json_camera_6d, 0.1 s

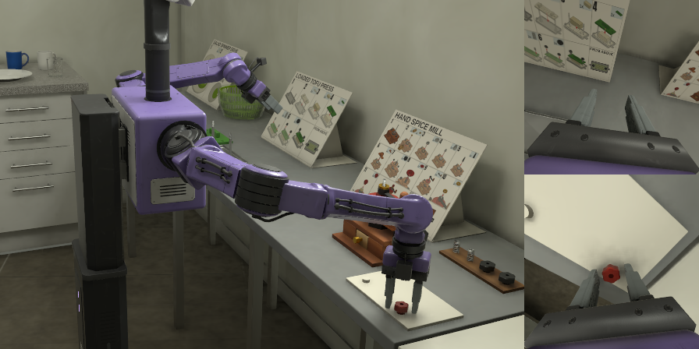R 304 281 1543, -4 95 32, 94 14 -31, 46. L 37 -226 2361, 63 54 56, 48 29 -82, 52. Base. Camera 784, 3 -95 -32
{"right": {"position": [0.304, 0.281, 1.543], "rotation": [0.335, -0.292, 0.896, 0.941, 0.140, -0.307], "gripper": 0.046}, "left": {"position": [0.037, -0.226, 2.361], "rotation": [0.611, -0.788, 0.077, 0.484, 0.294, -0.824], "gripper": 0.052}, "base": [0.000, 0.000, 0.000]}

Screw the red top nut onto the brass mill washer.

{"right": {"position": [0.304, 0.284, 1.544], "rotation": [0.335, -0.294, 0.895, 0.942, 0.138, -0.307], "gripper": 0.046}, "left": {"position": [0.036, -0.226, 2.362], "rotation": [0.611, -0.788, 0.078, 0.485, 0.294, -0.824], "gripper": 0.052}, "base": [0.000, 0.000, 0.000]}
